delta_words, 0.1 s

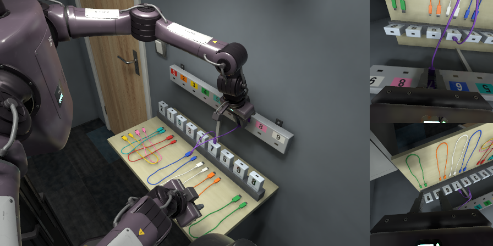R 29 641 433, 42 72 55, -53 -30 80, 36. L 198 580 707, 30 92 25, -63 0 78, 15. Base. Camera 796, 0 63 77, 100 0 0

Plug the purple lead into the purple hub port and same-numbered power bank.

R right 0 tipaway 0 L right 5 away 4 tipright 1 close 14 B500500500
